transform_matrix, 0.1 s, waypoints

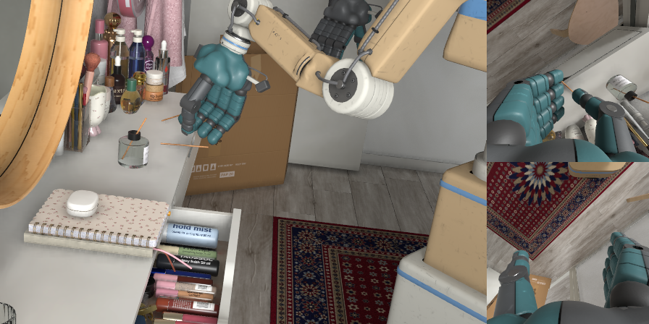R 661 -241 93, 0 0 -100, 0 100 0, 156, tips 0 -96 181, 43 93 184, 14 93 184, -14 93 184, -43 93 184. L 515 403 53, 16 32 -93, -28 92 27, 16, tips 0 22 180, 43 -19 184, 14 -19 184, -14 -19 184, -43 -19 184. Camera -623 1373 605, 66 -65 -39, -67 -74 11
right matrix: -1.000 0.000 -0.003 0.661 0.000 1.000 -0.002 -0.241 0.003 -0.002 -1.000 0.093; gripper: 0.156; thumb: 0.000 -0.096 0.181; index: 0.043 0.093 0.184; middle: 0.014 0.093 0.184; ring: -0.014 0.093 0.184; little: -0.043 0.093 0.184
left matrix: -0.946 -0.281 0.159 0.515 -0.220 0.921 0.320 0.403 -0.236 0.268 -0.934 0.053; gripper: 0.016; thumb: 0.000 0.022 0.180; index: 0.043 -0.019 0.184; middle: 0.014 -0.019 0.184; ring: -0.014 -0.019 0.184; little: -0.043 -0.019 0.184

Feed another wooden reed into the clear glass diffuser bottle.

right matrix: -1.000 0.000 -0.001 0.662 0.000 1.000 -0.002 -0.241 0.001 -0.002 -1.000 0.093
left matrix: -0.962 -0.168 0.217 0.508 -0.073 0.919 0.388 0.393 -0.264 0.358 -0.896 0.051; index: 0.043 -0.019 0.183; little: -0.043 -0.019 0.183
